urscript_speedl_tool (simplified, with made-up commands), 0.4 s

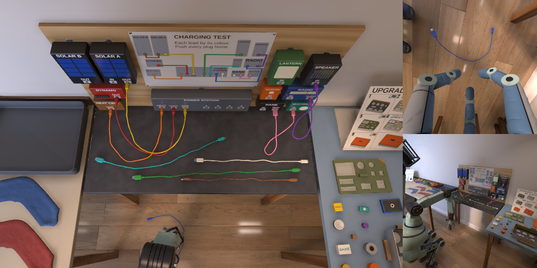R -135 1522 15, -11 99 2, 25 1 97, 39, tips 0 -28 146, 24 14 146, -24 14 147. Base. Camera 1877, 1 94 35, 100 -1 0

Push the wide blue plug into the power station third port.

speedl(in_tool([-0.026, -0.023, 0.133, 0.09, 0.16, -0.67]), a=5)
rq_move(187)
set_thumb([0.000, -0.007, 0.003])
set_index([0.005, 0.004, 0.004])
set_middle([-0.010, 0.006, 0.002])
set_base([0.000, 0.000, 0.000])
